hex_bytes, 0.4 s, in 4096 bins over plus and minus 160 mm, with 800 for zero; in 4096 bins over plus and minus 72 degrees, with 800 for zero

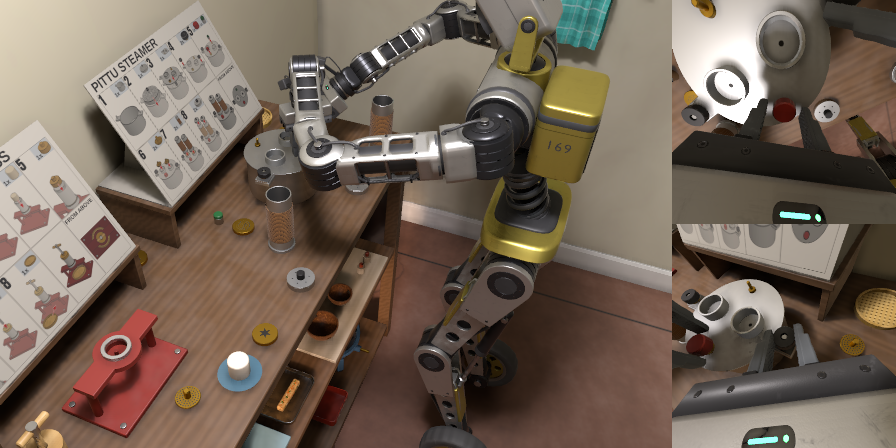R -87 928 1398, -78 57 -24, -30 -1 95, 28. L -64 923 1273, 0 100 0, 92 0 38, 44. Base. Camera 1051, 0 68 74, 100 -1 0

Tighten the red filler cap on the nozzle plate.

800800800800800800CE57FF801810800800800CDF800800800
